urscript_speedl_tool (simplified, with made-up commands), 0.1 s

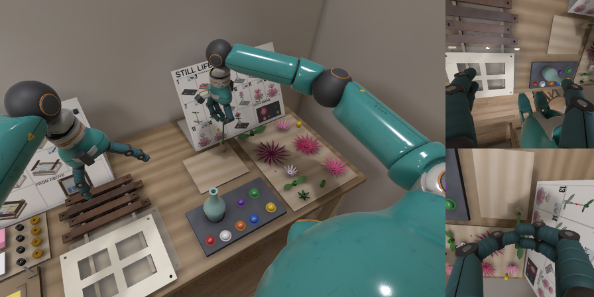R -12 583 646, 0 100 1, -59 -1 81, 0, tips 0 -9 129, 12 3 130, -12 5 131. L -251 484 355, 20 97 14, 85 -24 47, 126, tips 0 75 145, 12 -74 147, -12 -74 147. Base. Camera 750, -1 75 66, 100 1 0

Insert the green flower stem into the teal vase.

right: speedl(in_tool([-0.001, 0.000, -0.093, 0.00, 0.00, 0.00]), a=5)
right: rq_move(255)
right: set_thumb([0.000, 0.000, 0.000])
right: set_index([0.000, 0.000, 0.000])
right: set_middle([0.000, 0.000, 0.000])
left: speedl(in_tool([0.000, 0.000, 0.000, 0.00, 0.00, 0.00]), a=5)
left: rq_move(0)
left: set_thumb([0.000, 0.000, 0.000])
left: set_index([0.000, 0.000, 0.000])
left: set_middle([0.000, 0.000, 0.000])
set_base([0.000, 0.000, 0.00])
